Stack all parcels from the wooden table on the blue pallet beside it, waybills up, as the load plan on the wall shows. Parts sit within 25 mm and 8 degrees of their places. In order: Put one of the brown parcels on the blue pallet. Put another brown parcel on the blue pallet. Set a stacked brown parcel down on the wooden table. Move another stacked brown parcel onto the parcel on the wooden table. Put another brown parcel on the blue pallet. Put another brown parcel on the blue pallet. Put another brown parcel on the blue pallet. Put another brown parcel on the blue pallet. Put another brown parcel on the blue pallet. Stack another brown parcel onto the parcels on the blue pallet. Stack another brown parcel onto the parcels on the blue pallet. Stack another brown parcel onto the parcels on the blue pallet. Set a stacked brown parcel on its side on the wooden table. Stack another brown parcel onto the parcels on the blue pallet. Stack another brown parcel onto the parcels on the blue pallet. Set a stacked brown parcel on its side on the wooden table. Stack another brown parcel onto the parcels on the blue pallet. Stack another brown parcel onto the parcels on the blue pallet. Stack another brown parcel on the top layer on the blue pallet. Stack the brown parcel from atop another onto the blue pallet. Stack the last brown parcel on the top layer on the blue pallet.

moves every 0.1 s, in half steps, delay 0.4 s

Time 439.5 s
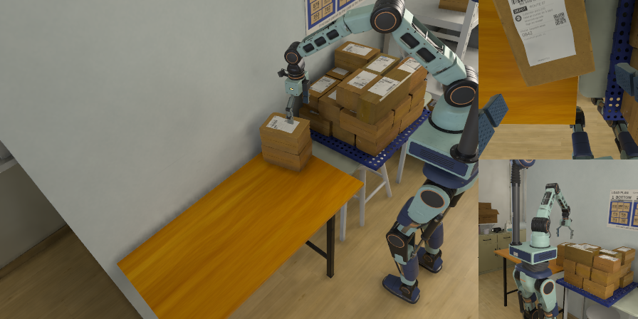C543 R521748571500600500552500585138e591636537

R459552527494500506500
R476548514497500505500
R490544506
R495532497
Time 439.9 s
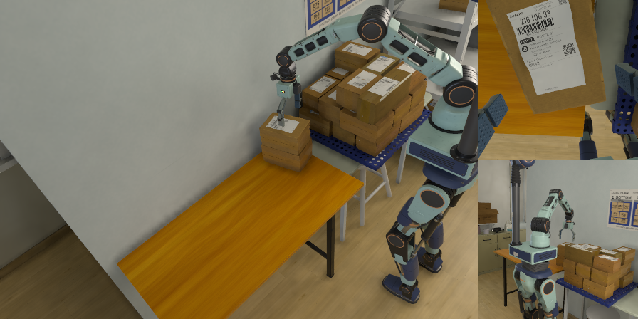C543 R510757578497600494553506585138e584647545

R494520494
R495510493503500499500
R497506494505500496500
R498504496506500497500
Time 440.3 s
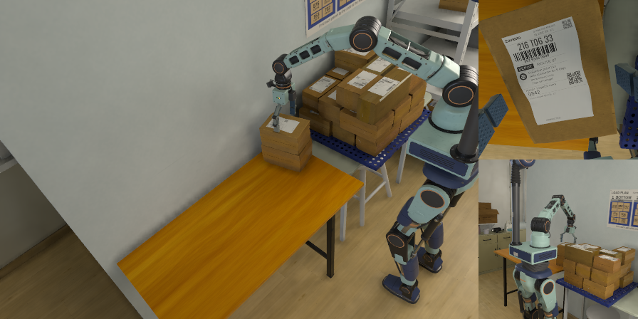C543 R506767581495600492553509584138e579658550

R498506496506500497500
R499508497507500495500
R499510497507500495500
R498516499
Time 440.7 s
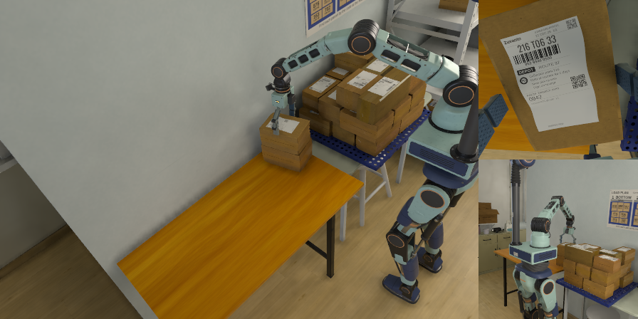C543 R505770579497600494553506585138e578660549

R500522500
R500518500
hold
hold
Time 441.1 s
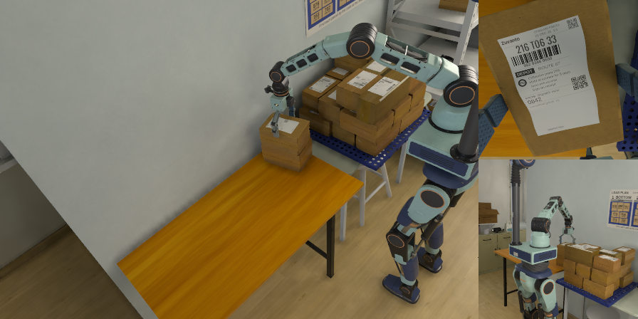C543 R505771579500600500553500585138e576661546

R500498500500500500490
hold
hold
hold
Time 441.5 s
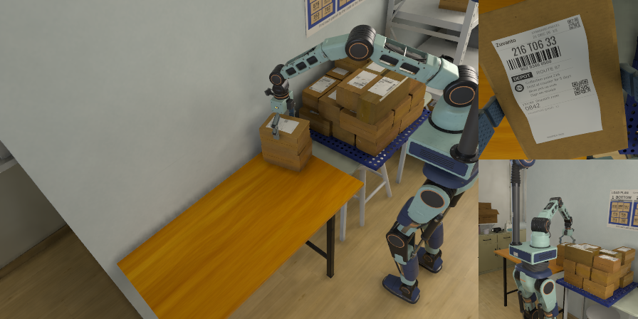C543 R505774579500600500553500585138e575663546

hold
hold
R500484500500500500495
R500464500
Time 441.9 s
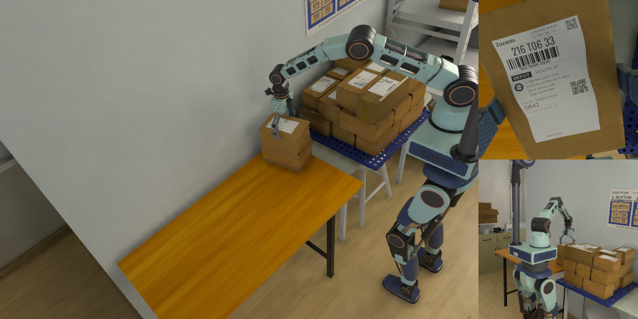C543 R505774579500600500553500585132e575663546

R499434502
R500414500
R500400500
R502392501
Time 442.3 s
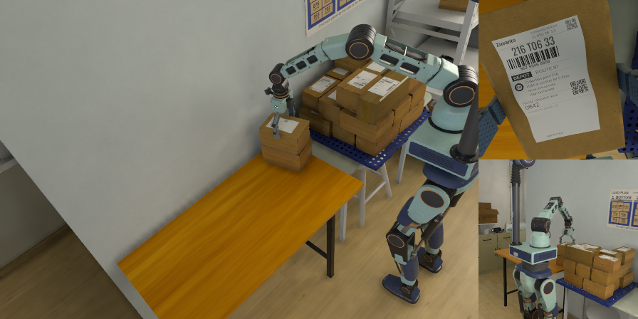C543 R505772579500600500553500585132e575662545

R503392502e520464489
R506394506e520468489
R518396513500502500500
R533404526
